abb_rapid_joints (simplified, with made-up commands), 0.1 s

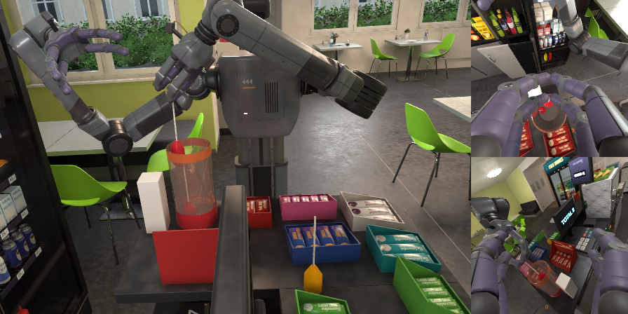R joints 21 55 44 101 -71 97 -94, 482 -426 484, 66 70 -28, 59 -71 -39, 151, tips 22 -87 176, 22 87 176, -22 87 176, -22 -87 176. L joints 91 8 -59 82 -71 85 -119, 438 -260 394, -21 -64 -74, -95 31 0, 0, tips 22 9 175, 22 -8 175, -22 -9 176, -22 10 176. Torso joints 820. Camera 1368 -52 606, -91 -4 -41, -2 100 -6
T_ROB_R: MoveAbsJ [21.4,54.8,43.5,101.4,-71.2,97.3,-93.6], v10, fine, tool0;
T_ROB_R: g_MoveTo 151.3;
T_ROB_R: Set_thumb [22.1,-87.4,176.0];
T_ROB_R: Set_index [22.1,87.2,176.1];
T_ROB_R: Set_middle [-22.1,87.2,176.1];
T_ROB_R: Set_ring [-22.1,-87.2,176.1];
T_ROB_L: MoveAbsJ [90.7,7.8,-58.8,82.2,-71.5,84.5,-119.1], v10, fine, tool0;
T_ROB_L: g_MoveTo 0.0;
T_ROB_L: Set_thumb [22.1,8.9,174.9];
T_ROB_L: Set_index [22.1,-7.6,175.0];
T_ROB_L: Set_middle [-22.1,-9.4,175.9];
T_ROB_L: Set_ring [-22.1,9.8,175.9];
Set_torso [820.4];

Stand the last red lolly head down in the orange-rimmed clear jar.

T_ROB_L: MoveAbsJ [88.7,7.9,-62.1,84.4,-74.3,83.3,-119.0], v300, fine, tool0;
T_ROB_L: Set_thumb [22.1,7.3,174.2];
T_ROB_L: Set_index [22.1,-5.4,174.0];
T_ROB_L: Set_middle [-22.1,-4.1,173.8];
T_ROB_L: Set_ring [-22.1,4.6,173.8];
